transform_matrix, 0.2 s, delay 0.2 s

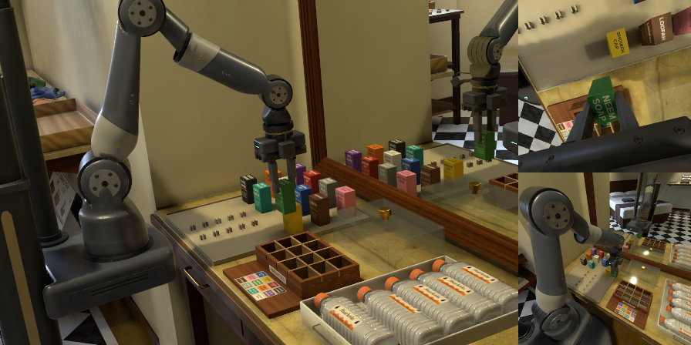R 441 -116 159, 0 1 -100, 100 -7 0, 32. Base. Camera -308 -1479 700, 43 85 -31, 87 -48 -10
matrix: 0.070 0.998 0.003 0.441 0.998 -0.070 0.005 -0.116 0.006 0.003 -1.000 0.159; gripper: 0.032
base: 0.000 0.000 0.000

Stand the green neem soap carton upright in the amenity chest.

matrix: 0.070 0.998 0.000 0.402 0.998 -0.070 -0.002 -0.222 -0.002 0.000 -1.000 0.155; gripper: 0.028
